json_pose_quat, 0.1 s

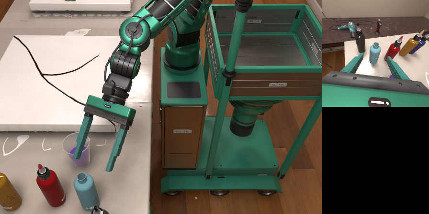R 539 645 141, 31 72 -62, 92 -39 0, 90. Camera 363 1104 856, -1 -68 -74, -100 0 1
{"arm": {"position": [0.539, 0.645, 0.141], "rotation": [0.242, -0.750, -0.497, -0.364], "gripper": 0.090}}

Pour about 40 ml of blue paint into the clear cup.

{"arm": {"position": [0.545, 0.665, 0.123]}}
